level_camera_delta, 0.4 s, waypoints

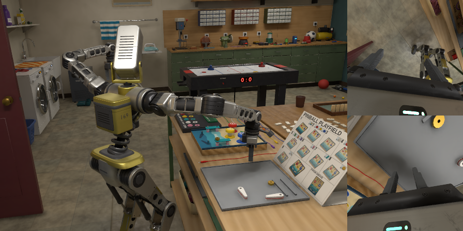R 352 658 1299, 0 100 0, -25 0 -97, 40. L -414 389 1955, 0 100 0, 76 0 -66, 110. Base. Camera 748, -1 32 95, 100 3 0

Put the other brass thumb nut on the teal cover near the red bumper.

R562529374500449499500 L500500500 B500500500
